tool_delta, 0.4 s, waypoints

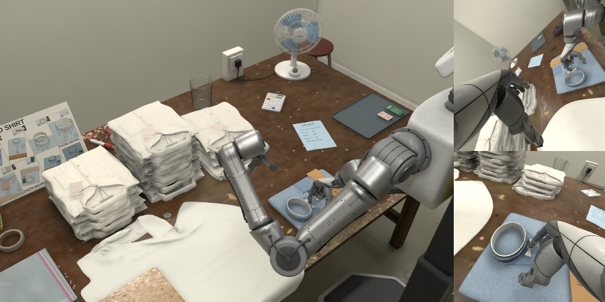R 360 1319 1201, -20 92 -32, -53 17 83, 41, tips 12 10 134, 17 88 135, 7 47 80, -11 44 71. L 97 1031 1108, -20 97 14, -48 3 -88, 104, tips 9 10 133, 25 -112 135, 6 -113 135, -11 -113 131. Base. Camera 1373, 0 65 76, 100 0 0

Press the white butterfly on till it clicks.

R505495491504499501505t500500500i499511500m500500500r500500500 L498500501t500500500i500500500m500500500r500500500 B500500500
